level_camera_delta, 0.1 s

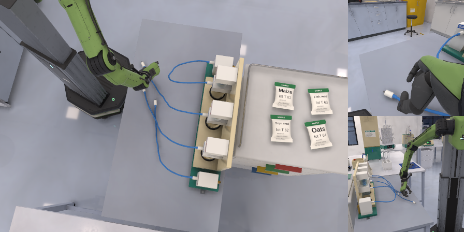R -151 1463 601, -35 85 39, 84 10 53, 14, tips 17 26 107, 17 67 107, 6 43 74, -10 40 66. Base. Camera 1533, -1 97 22, 100 1 0

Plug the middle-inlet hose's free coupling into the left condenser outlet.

R499506503500501498501t500500499i500500500m500500499r500500500 B500500500
